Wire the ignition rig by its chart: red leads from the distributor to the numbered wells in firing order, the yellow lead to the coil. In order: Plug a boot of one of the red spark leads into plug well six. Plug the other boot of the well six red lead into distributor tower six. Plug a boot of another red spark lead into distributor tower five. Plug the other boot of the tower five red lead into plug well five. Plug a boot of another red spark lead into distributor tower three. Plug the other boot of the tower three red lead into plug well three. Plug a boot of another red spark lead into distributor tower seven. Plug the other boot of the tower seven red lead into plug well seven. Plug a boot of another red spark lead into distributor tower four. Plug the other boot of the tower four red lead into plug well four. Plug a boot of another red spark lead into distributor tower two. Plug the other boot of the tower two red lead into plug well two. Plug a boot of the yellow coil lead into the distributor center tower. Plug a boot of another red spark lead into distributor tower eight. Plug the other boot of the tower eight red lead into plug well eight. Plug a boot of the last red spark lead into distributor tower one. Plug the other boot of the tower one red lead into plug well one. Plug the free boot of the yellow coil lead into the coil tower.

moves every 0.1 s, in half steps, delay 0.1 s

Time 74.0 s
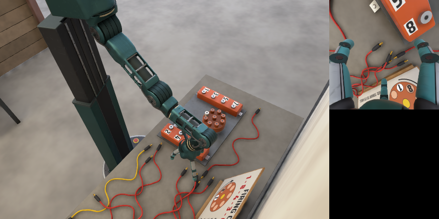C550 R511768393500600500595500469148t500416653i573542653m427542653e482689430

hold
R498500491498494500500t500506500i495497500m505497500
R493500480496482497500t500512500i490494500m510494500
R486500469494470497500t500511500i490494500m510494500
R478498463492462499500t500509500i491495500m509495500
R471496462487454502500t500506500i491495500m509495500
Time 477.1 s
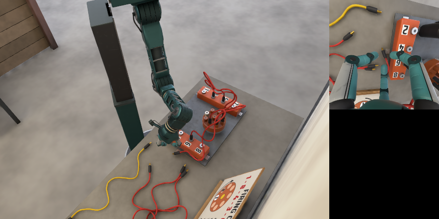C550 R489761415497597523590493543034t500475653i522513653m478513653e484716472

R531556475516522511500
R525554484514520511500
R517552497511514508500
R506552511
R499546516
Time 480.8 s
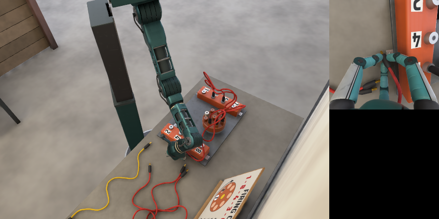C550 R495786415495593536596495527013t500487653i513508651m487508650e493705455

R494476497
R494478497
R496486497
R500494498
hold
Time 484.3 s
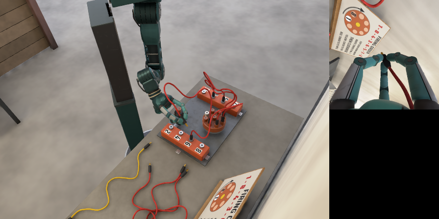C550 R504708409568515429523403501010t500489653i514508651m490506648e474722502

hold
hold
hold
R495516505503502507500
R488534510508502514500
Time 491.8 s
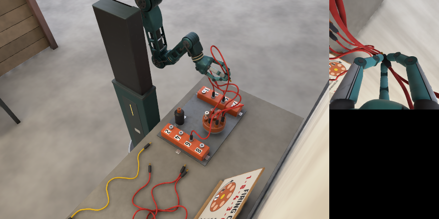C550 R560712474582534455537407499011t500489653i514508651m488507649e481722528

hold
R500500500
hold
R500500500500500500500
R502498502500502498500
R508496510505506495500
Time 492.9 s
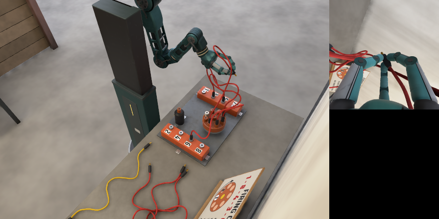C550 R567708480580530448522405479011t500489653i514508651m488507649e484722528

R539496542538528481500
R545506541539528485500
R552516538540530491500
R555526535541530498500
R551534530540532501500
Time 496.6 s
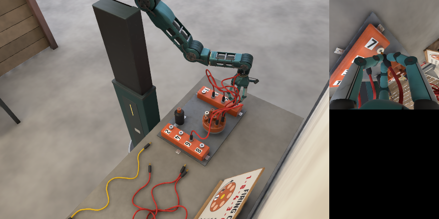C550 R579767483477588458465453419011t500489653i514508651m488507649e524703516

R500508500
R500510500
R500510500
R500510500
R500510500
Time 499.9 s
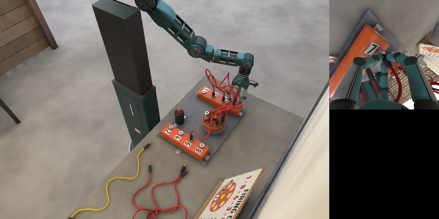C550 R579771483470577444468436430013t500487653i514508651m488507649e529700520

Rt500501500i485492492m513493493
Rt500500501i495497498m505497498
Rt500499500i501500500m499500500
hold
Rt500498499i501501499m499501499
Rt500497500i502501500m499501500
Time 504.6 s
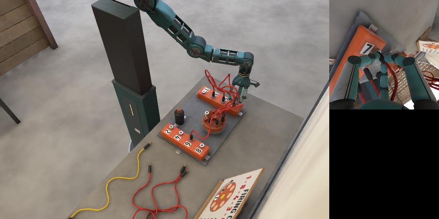C550 R580769482469576443462435434014t500479653i509505649m487507650e529701520

R503496505
R503496505
R501496504
hold
hold
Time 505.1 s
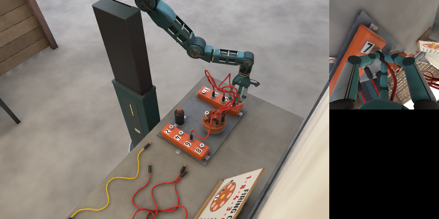C550 R580768482469576443463435434014t500479653i509505650m488507651e528701520

Ri504502501m498501500
Rt500498500i514508503m490506502
Ri516509504m488507502
Ri511506503m490506502
Ri502501501m493504501
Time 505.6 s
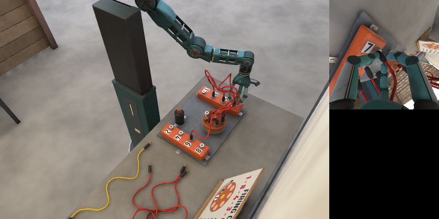C550 R580768483469576443462435433028t500478653i519511652m481511652e528701520

hold
Ri497498499m499501500
Rm501499500
Rm502499500
Rm503498500
Rm503498500
Rm503498499
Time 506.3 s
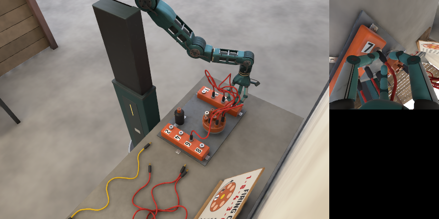C550 R580768483469576443463435434032t500477653i520512652m477513653e528701520

R498500500
hold
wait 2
R518488514
R537476529
R554462547
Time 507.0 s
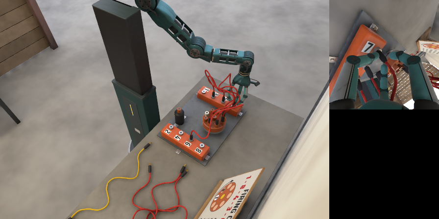C550 R581767484469576443463435433031t500477653i520512652m479512652e529701520

R562456560
R566444569
R559436574504500499500
R535436574518500499500
R507444571537498499500
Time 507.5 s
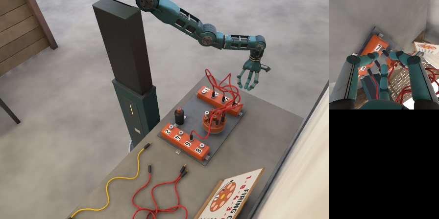C550 R597754500469577444463436433031t500477653i520512652m479512652e543687527

R484450566550494495500
R466454561554490492500
R458458559556488486500
R458462559554490484500
R456466561554492482500
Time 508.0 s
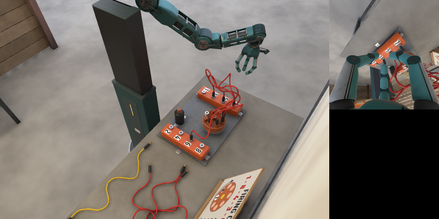C550 R593741518478595478465471411031t500477653i520512652m479512652e536695525

R456466563556494482500
R450464560556492482500
R447458557554490484500
R441456556552486483500
R437454555550482483500
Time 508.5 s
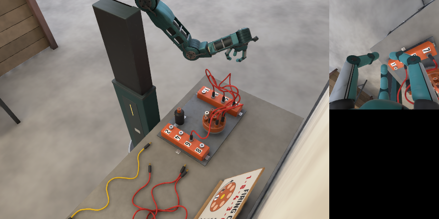C550 R582731536495597524472521406031t500477653i520512652m479512652e522706521

R433450555548480485500
R431448552546480484500
R436452547541482485500
R442456538537484489500
R454464530530486493500
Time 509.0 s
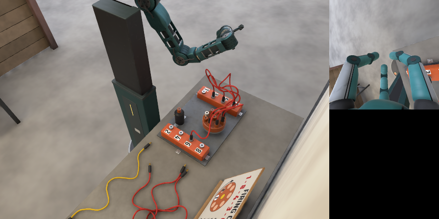C550 R565718550501580560493560420031t500477653i520512652m479512652e509714521

R468474520521490496500
R484486511513494498500
hold
R500500502502500500500
hold
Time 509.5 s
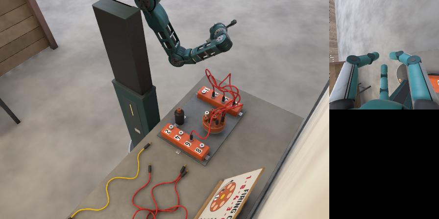C550 R558712556499569572502572431031t500477653i520512652m479512652e504716522

R498500500
B496500500
B488500500
B478500500
B469500500
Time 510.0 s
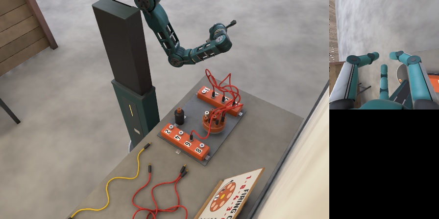C550 R557712555499569572502572431031t500477653i520512652m479512652e503716521

B461500500
B454500500
B448500501
B442500501
B436500502
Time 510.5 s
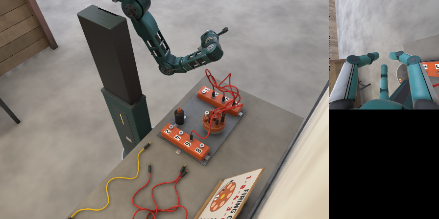C550 R543712538499569572502572431031t500477653i520512652m479512652e489716505

B432500502
B429500502
B428500502
B427500502
B428500503
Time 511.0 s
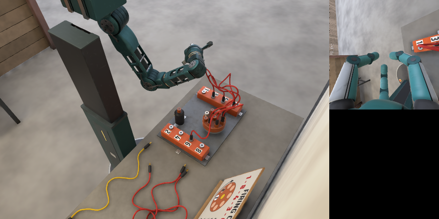C550 R520712511499569572502572431031t500477653i520512652m479512652e467716477

B431500502
B433500502
B437500502
B442500502
B448500502
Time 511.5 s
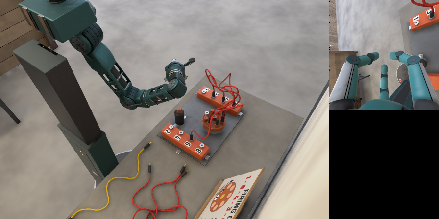C550 R497712483498569572503572431031t500477653i520512652m479512652e444716449

B454500501
B462500501
B471500501
B480500501
B489500500
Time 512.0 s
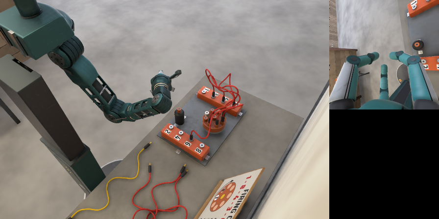C550 R482711466498569572503572431031t500477653i520512652m479512652e430716432

B496500498
B497500490
B493500478
R500500498 B488500465
B484500454
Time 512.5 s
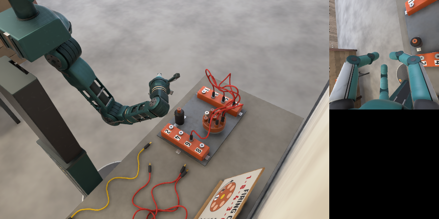C550 R482712461500569572501572431031t500477653i520512652m479512652e427716427

R496498491 B481501444
B478501435
B475501429
B473502424
R498498500 B473502419
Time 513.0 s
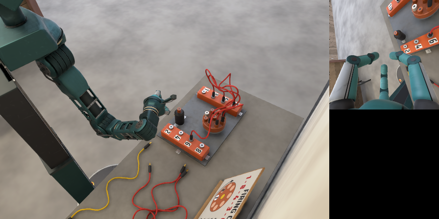C550 R480712432515569571487572432031t500477653i520512652m479512652e420716411

B472502418
B472502420
B473502422
R500500502 B475502427
B477502434
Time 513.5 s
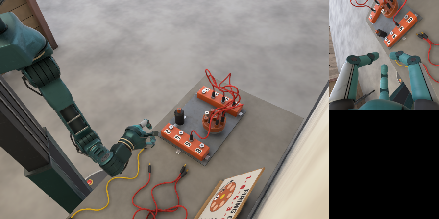C550 R467712394535569564468572439031t500477653i520512652m479512652e404716391

B480501442
R502500502 B483501453
B487501463
B491501474
B495500487
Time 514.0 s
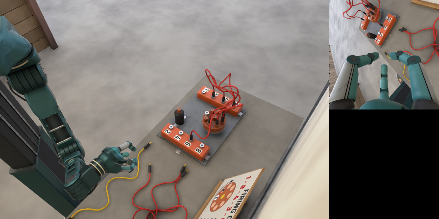C550 R452712371547569555456572446031t500477653i520512652m479512652e390716381

R505502505
hold
hold
hold
hold
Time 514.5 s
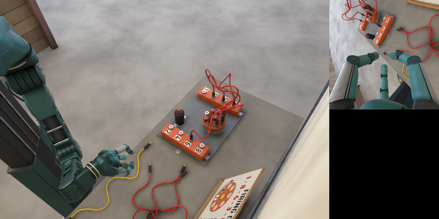C550 R451712370548569554455572447031t500477653i520512652m479512652e388716380

R498504500
R501526506500498500500
R506554513500494502500
R508582520497492504500
R510602524497492504500
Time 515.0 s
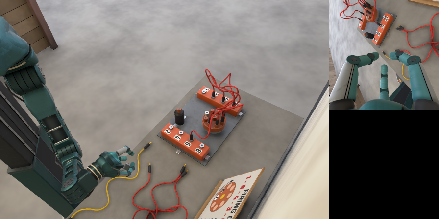C550 R451717371546569555456572447031t500477653i520512652m479512652e387717383

R507618530497492504500
R506626532497492504500
R504628533495490503500
R502626533495488503500
R498616530493488503500
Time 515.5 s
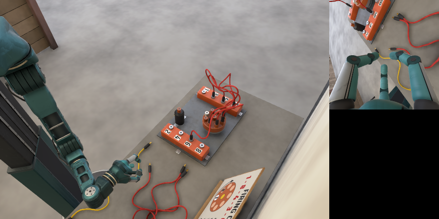C550 R452748379540572557458570442031t500477653i520512652m479512652e386719390

R499604528494490501500
R501584525496494501500
R505562519
R504538511
R503520507
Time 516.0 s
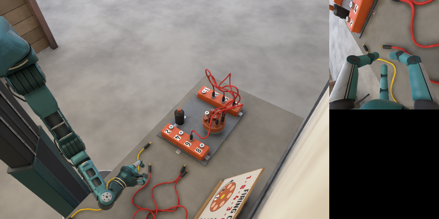C550 R453773386534574558462567437031t500477653i520512652m479512652e388719390

R502508502
hold
hold
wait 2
R514514513t500501500
R528528526t500506498i493496497m507496497
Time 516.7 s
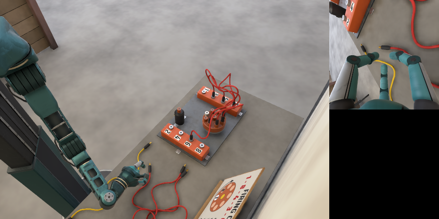C550 R453776386534574557462567436031t500477653i520512652m479512652e389719390

R536536533t500502500i498499500m501499500
R536538533t500504499i496497499m504498499
R527538529498498500500t500509496i490494495m510494495
R512536523t500501500i499500500m500500501
R503528515t500496502i504502502
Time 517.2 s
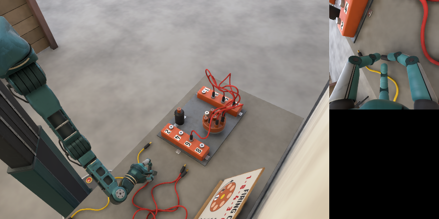C550 R461785394534574558462567436017t500483651i514508650m485509650e395717388

R500520508t500493503m493504505
R499518506m488507507
Ri503502501m484509509
Rm481511510
Ri503502502m478513511
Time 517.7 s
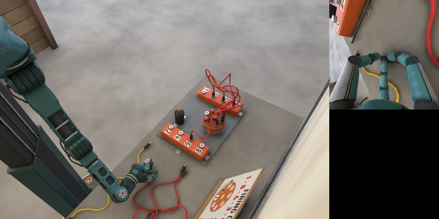C550 R461788396535574558463567436015t500479653i516509652m494504645e398715386

R499512504500502502500m475514512
R501504504i502501501m473516512
R501496504i500500499m470517513
R499498506m469518511
Ri499499500m471517509
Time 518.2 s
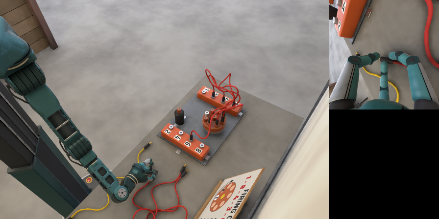C550 R462786395535574557463567436022t500479653i519511653m488507649e396716388

Rm499500500
Rm506496498
R497504504m509495497
R499508504m509495497
R499512504m507496498
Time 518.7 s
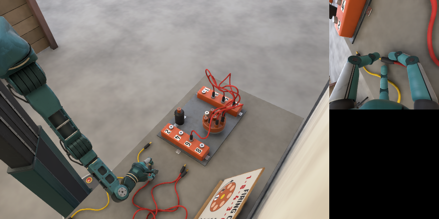C550 R461787397534575557462567436031t500479653i518510653m475515655e396717388

R501512504
R501510504m502499499
R500508502
R500508502
Ri501500500
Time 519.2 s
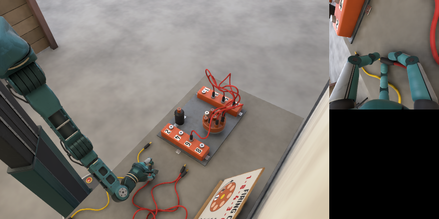C550 R461789397535574557463567436025t500479653i518510652m482510652e397716387

hold
Rt500509500i491495501m509495501
Ri484491493m516491493
Rm514492493
Ri487493492
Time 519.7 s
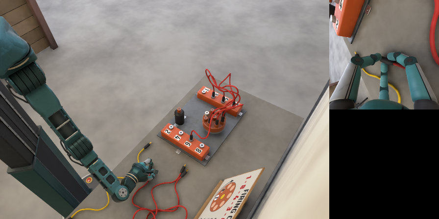C550 R461789397535574557463567436017t500485653i515509654m485509653e397716387

Ri488494494m511494494
Ri488495495
Ri488495495
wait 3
R500502502
R500498502
R500494502
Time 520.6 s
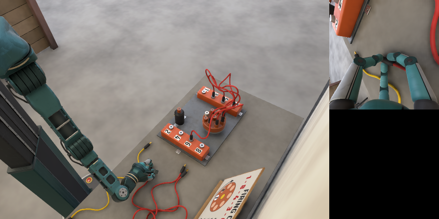C550 R461789397535574557462567436014t500488653i515509652m485508652e397716387

R500488502502500500500
R500482500
R500478500
R500478500
R500482502
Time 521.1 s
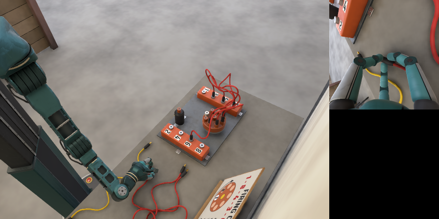C550 R461786397534574558462567436015t500488653i515509652m485509652e395717390

R500490500
hold
hold
R500500500
hold
R498490500
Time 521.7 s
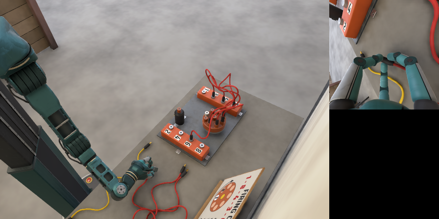C550 R461783398534574558462567436015t500488653i515509652m485509652e393718391

R496474499
R495454495502500500500
R493438493506502499500
R492428488515504497500
R489424484521504496500
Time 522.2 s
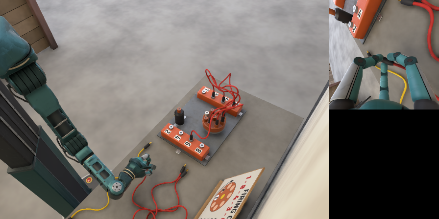C550 R460773396535572560462569439015t500488653i515509652m485509652e389719394

R490422480527504495500
R490424478529506495500
R491424474529508495500
R489422473525510495500
R489422471523510494500
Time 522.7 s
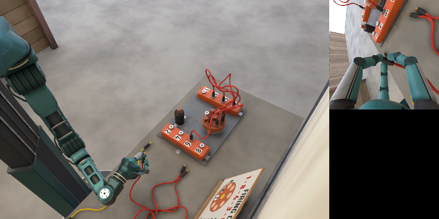C550 R458752391542555573462583459015t500488653i515509653m485509652e387720392

R489424470524510492500
R490424466524510492500
R489426463524510492500
R489426461524512492500
R489428461522512492500
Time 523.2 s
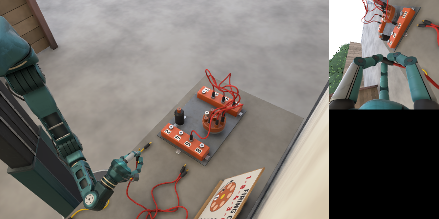C550 R455731382552536578465592481015t500488653i515509653m485509652e385719390

R487428459522512492500
R488430457522512492500
R486432453520512492500
R487434451520512492500
R487434449520512492500
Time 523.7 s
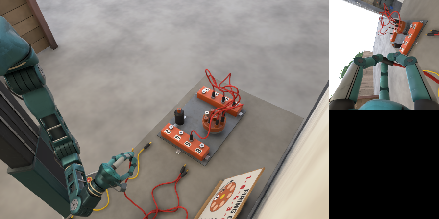C550 R452712370562517576471596503015t500488653i515509653m485509652e383719387

R487434449518512489500
R487434449518512489500
R487434451518510489500
R488432453518510489500
R490430453518508489500
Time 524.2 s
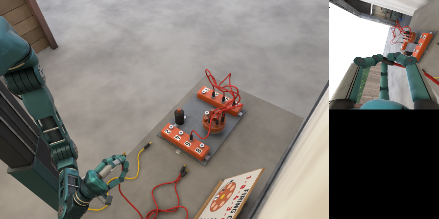C550 R449694356570498571481596521015t500488653i515509653m485509652e383717382

R492430456516508491500
R492426456512506492500
R493430462507504495500
R496436469505504497500
R498448477
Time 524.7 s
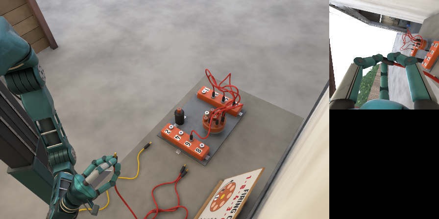C550 R447675345573486567488594532015t500488653i515509653m485509652e384714375

R499462484
R498474489
hold
hold
hold
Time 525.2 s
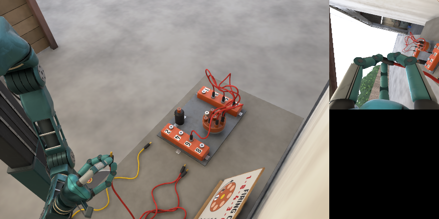C550 R446668342574485566489594533015t500488653i515509653m485509652e384712370

hold
hold
hold
hold
hold
hold
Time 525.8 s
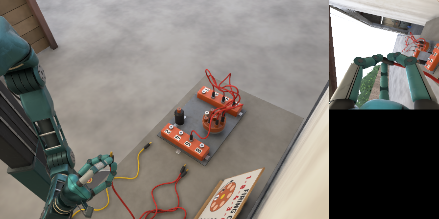C550 R446668342574485566489594533015t500488653i515509653m485509652e384712370

hold
hold
hold
hold
hold
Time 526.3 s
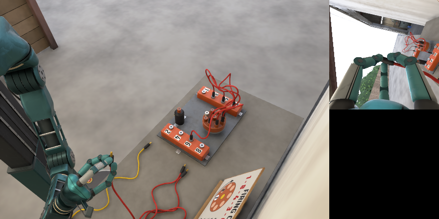C550 R446668342574485566489594533015t500488653i515509653m485509652e384712370

hold
hold
hold
R506484501
R512468502
R516454503502502500500
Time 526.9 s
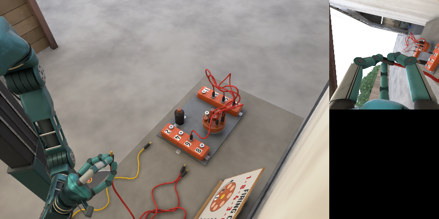C550 R447666342574485566489594533015t500488653i515509653m485509652e384712370

R518444503502506498500
R523436506502508498500
R525432507504508499500
R525430507504508499500
R525430507502510498500
